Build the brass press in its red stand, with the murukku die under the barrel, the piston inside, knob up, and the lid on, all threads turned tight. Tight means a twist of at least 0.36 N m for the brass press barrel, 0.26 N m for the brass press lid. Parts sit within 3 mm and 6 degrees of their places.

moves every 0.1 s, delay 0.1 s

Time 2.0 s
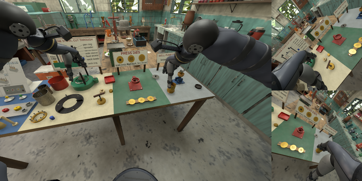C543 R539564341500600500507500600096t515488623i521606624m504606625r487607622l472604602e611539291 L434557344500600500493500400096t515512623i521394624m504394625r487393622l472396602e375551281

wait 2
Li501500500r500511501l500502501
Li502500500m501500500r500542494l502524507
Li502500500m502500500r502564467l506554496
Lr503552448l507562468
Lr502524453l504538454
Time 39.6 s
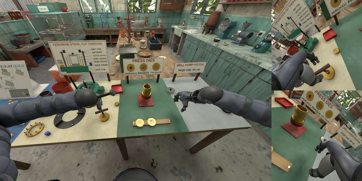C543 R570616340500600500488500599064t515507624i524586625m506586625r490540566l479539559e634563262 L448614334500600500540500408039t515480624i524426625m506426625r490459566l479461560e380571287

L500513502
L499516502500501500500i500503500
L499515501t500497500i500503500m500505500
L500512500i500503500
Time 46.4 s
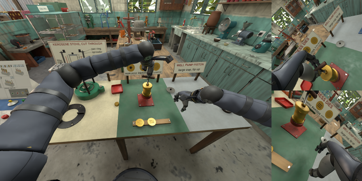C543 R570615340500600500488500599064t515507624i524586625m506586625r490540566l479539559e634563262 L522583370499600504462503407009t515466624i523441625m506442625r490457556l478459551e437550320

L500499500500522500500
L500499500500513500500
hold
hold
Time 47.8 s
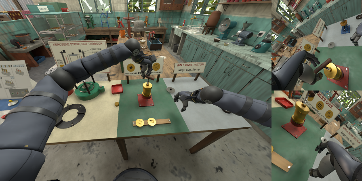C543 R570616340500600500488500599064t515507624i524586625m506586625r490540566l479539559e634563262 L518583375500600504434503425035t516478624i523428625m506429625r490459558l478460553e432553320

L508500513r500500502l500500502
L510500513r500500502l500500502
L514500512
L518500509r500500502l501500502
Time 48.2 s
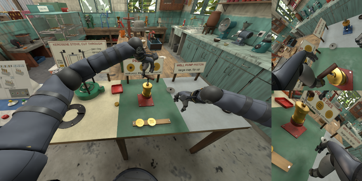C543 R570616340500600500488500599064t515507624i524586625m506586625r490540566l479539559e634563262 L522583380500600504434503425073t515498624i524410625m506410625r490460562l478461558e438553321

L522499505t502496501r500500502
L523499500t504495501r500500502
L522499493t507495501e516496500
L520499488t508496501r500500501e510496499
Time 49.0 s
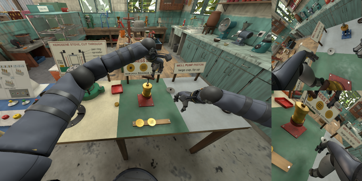C543 R570616340500600500488500599064t515507624i524586625m506586625r490540566l479539559e634563261 L536583378500600504433503425066t516491624i524410625m506410625r490460566l479461560e449551321

L488500484t503506500
L482500489t501506500
L476500496t499506500
L473500504t497507500
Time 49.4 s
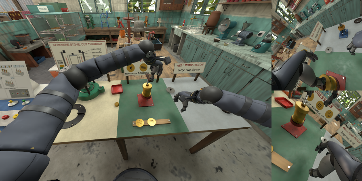C543 R570616340500600500488500599064t515507624i524586625m506586625r490540566l479539559e634563262 L532583371500600504434503425068t521493625i524410625m506410625r490460566l479461560e442552321

L476500514t495506499
L483500523t494505499
L494500528t493503499
L506500528t493501500
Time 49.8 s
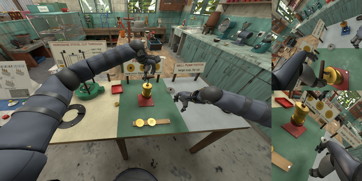C543 R570616340500600500488500599064t515507624i524586625m506586625r490540566l479539559e634563262 L522583376500600504434503425074t520499624i524410625m506410625r490460566l479461560e436553321

L517500522t493498500
L524500514t495496500
L528500502t497494500e527494499
L528500491t500493501
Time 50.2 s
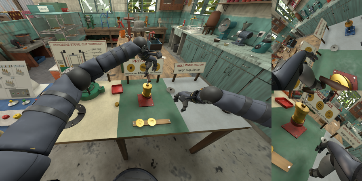C543 R570616340500600500488500599064t515507624i524586625m506586625r490540566l479539559e634563262 L528584386500600503434503425078t512503624i524410625m506410625r490460566l479461560e447553321

L521500481t503493501
L512500474t505494501
L500500472t507496501
L489500473t507500501
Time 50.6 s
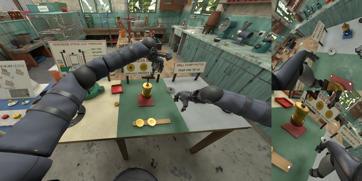C543 R570616340500600500488500599064t515507624i524586625m506586625r490540566l479539559e634563261 L536583379500600504434503425068t509493624i524410625m506410625r490460566l479461560e451551321

L479500481t507503500
L473501490t505506500
L471500503t502508499e475500498
L474500514t499508499e483499498
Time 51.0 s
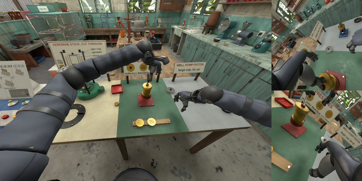C543 R570616340500600500488500599064t515507624i524586625m506586625r490540566l479539559e634563262 L528583371500600504434504425066t520491625i524410625m506410625r490460566l479461560e437552321

L483500523t496508499e495500499
L493500528t495506500
L506500528t493503500
L516501524t493499500
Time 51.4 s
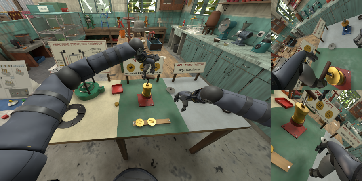C543 R570615340500600500488500599064t515507624i524586625m506586625r490540566l479539559e634563262 L522583379500600504434503425076t520501624i524410625m506410625r490460566l479461560e437552321

L524501514t494495500
L528500503t496493500
L527500491t499493501
L522500481t502493501
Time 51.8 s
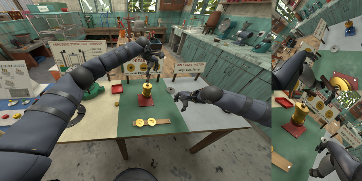C543 R570616340500600500488500599064t515507624i524586625m506586625r490540566l479539559e634563261 L531584386500600503434503425076t511501624i524410625m506410625r490460566l479461560e450551321

L512500474t505494501
L502500470t507496501e484497501
L489500473t507500500
L479500480t506503500
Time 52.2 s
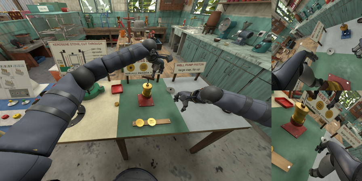C543 R570616340500600500488500599064t515507624i524586625m506586625r490540566l479539559e634563261 L536584376500600504434503425066t511492624i524410625m506410625r490460566l479461560e449551321

L473500491t504506500
L471500501t502508500
L478500507t499509500
L486500510t497507499
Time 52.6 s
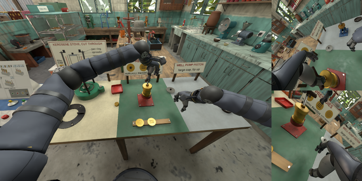C543 R570616340500600500488500599064t515507624i524586625m506586625r490540566l479539559e634563262 L525584372500600504434504425068t520494625i524410625m506410625r490460566l479461560e435552320

L492500512t496506499
L494500514t493504499
L494500514t490502500
L495500514
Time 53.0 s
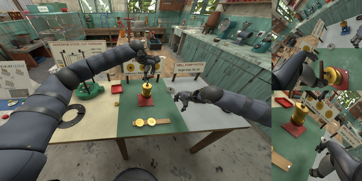C543 R570616340500600500488500599064t515507624i524586625m506586625r490540566l479539559e634563262 L522584376500600504434503425076t525501624i524410625m506410625r490460566l479461560e435552321

L495500513t488496501
L495500512t482492500
Lt480489501
Lt478486501
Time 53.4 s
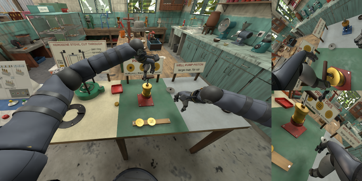C543 R570615340500600500488500599064t515507624i524586625m506586625r490540566l479539559e634563262 L522584379500600503434503425082t529507623i524410625m506410625r490460566l479461560e437553321

Lt476485500
Lt475482500
Lt474481499
Lt476480499
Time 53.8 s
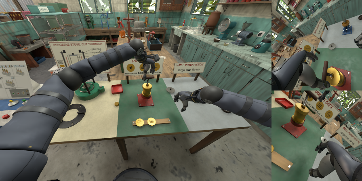C543 R570615340500600500488500599064t515507624i524586625m506586625r490540566l479539559e634563262 L522584379501600503435503424081t526506623i524410625m506410625r490460566l479461560e437553322

Lt476479498
Lt475478498
L496500509t475477497
L496500503t475476497
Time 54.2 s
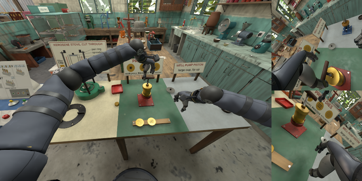C543 R570615340500600500488500599064t515507624i524586625m506586625r490540566l479539559e634563263 L522584379501600503435503424078t522503624i524410625m506410625r490460566l479461560e437553322

L496500496t476476497e492496499
L497500493t479477496
L497497493
L497489497t486485497
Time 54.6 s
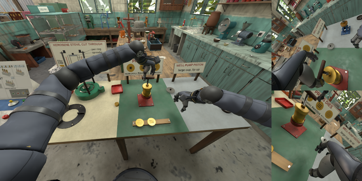C543 R570616340500600500488500599064t515507624i524586625m506586625r490540566l479539559e634563262 L522585374501600504435503424067t511492624i524410625m506410625r490460566l479461560e434552321

L496479501t489490498
L488478498500499500500t491493499
L478484492500498500500t504505501
L465489484499494500500t512514503
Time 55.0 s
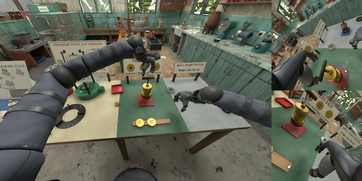C543 R570616340500600500488500599064t515507624i524586625m506586625r490540566l479539559e634563262 L520578372500600504435503424055t499480622i524410625m506410625r490460566l479461560e432549320

L454491478499491500500t514515502e456495487
L448493476499489500500t510510501e450495482
L446495475499488500500t506505500
L446497475499488500500
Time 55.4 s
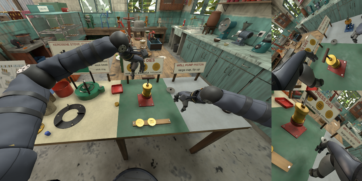C543 R570616340500600500488500599064t515507624i524586625m506586625r490540566l479539559e634563262 L501574364500600504445503416070t512495624i524410625m506410625r490460566l479461560e414547314

L447497475498488500500
L447498475498489500500
L446499475499489500500
L446500476499488500500e461501463
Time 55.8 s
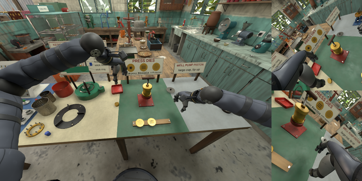C543 R570616340500600500488500599064t515507624i524586625m506586625r490540566l479539559e634563261 L478573353501600502461502408072t515497624i524410625m506410625r490460566l479461560e394548303

L446500476498488500500e464500460
L447501475498488500500e465502456
L447502475499488501500
L449505476499489501500
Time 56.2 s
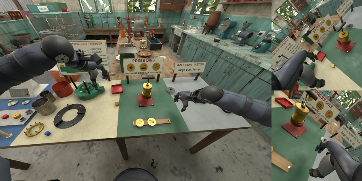C543 R570615340500600500488500599064t515507624i524586625m506586625r490540566l479539559e634563261 L454573342501600501479501402072t515497624i524410625m506410625r490460566l479461560e378549285

L453507479499491500500
L465510484499494500500
L479511490
L491508496
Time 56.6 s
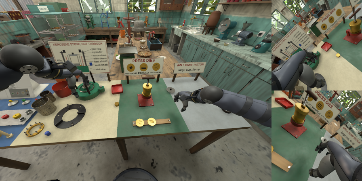C543 R570615340500600500488500599064t515507624i524586625m506586625r490540566l479539559e634563262 L433577332501600501493501400072t515497624i524410625m506410625r490460566l479461560e367553263

hold
hold
hold
hold
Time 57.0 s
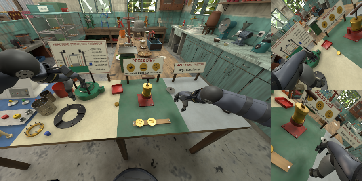C543 R570616340500600500488500599064t515507624i524586625m506586625r490540566l479539559e634563262 L432578331500600500492500400072t515497624i524410625m506410625r490460566l479461560e366553261

hold
hold
hold
hold
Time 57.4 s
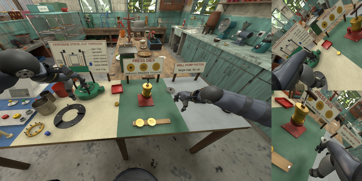C543 R570616340500600500488500599064t515507624i524586625m506586625r490540566l479539559e634563262 L432578332500600500492500400072t515497624i524410625m506410625r490460566l479461560e366553261

hold
hold
hold
hold
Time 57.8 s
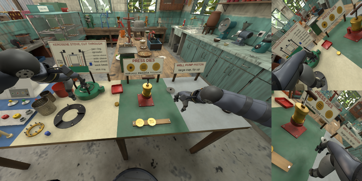C543 R570616340500600500488500599064t515507624i524586625m506586625r490540566l479539559e634563262 L432578332500600500492500400072t515497624i524410625m506410625r490460566l479461560e366553261

done
